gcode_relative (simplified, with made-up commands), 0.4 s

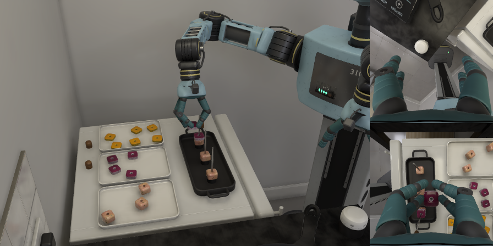R 461 -282 181, 25 33 -91, 81 -59 1, 5, tips 19 -13 128, 19 8 127, -19 21 130, -19 -22 131. L 399 164 284, 0 0 -100, 0 -100 0, 112, tips 19 66 131, 19 -66 131, -19 -66 131, -19 66 131. Base. Camera 1164 384 837, -59 -59 -56, -70 71 -1

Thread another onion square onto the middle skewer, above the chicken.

T1 G91 G1 X-17.7 Y9.8 Z-15.7 A-0.2 B-0.1 C0.7 S4.8
